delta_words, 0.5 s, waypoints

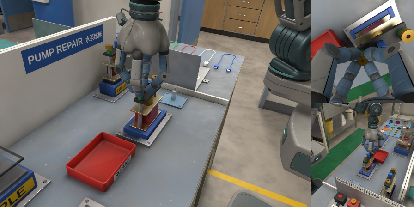R -13 264 484, 0 100 0, 98 0 -17, 15, tips 0 -17 157, 17 0 157, 0 18 157, -17 0 157. Camera 408, 4 54 84, 100 -7 0

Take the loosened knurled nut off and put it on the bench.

R up 7 cw 49 open 12t500494500i506500500m500506500r494500500
